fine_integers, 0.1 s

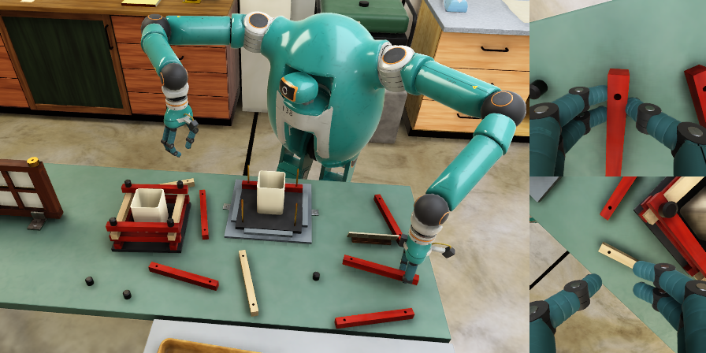R 431 -251 172, 2 -1 -100, 98 -19 3, 29, tips 0 -24 145, 12 22 146, -12 23 146. L 422 466 46, 0 0 -100, 98 19 0, 12, tips 0 14 144, 12 -15 146, -12 -15 146. Base. Camera 1187 490 945, -65 -39 -65, -52 85 1
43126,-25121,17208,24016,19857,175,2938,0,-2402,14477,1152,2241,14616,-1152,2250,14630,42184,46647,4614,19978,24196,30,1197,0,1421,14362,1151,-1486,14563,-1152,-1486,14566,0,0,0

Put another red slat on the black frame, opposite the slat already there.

43136,-25157,17222,24019,19855,175,2956,0,-2398,14483,1151,2253,14611,-1152,2262,14625,42371,43867,6614,19647,24440,-102,0,0,-1114,12935,1152,645,13588,-1151,646,13587,-9,0,1
